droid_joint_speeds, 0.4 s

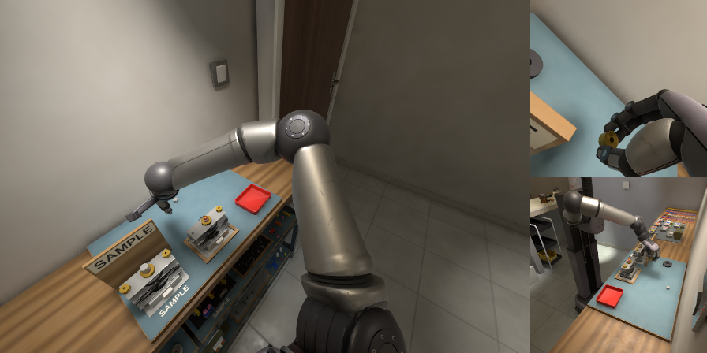R joints 130 33 44 101 83 46 -112, 568 -92 134, -1 0 -100, 100 4 -1, 12, tips 12 27 104, 19 52 105, 5 51 105, -8 36 47. Torso joints 763. Base. Camera 112 -59 583, 54 -51 -67, -69 -73 0

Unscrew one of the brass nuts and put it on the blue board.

[-0.45, -0.49, 0.03, -0.84, 0.13, 0.10, 0.22, 1.00, 0.000, 0.000, 0.000, 0.000, 0.000, 0.000, 0.000, 0.000, 0.000, 0.000, 0.000, 0.000, 0.000, 0.000, 0.000, 0.000]
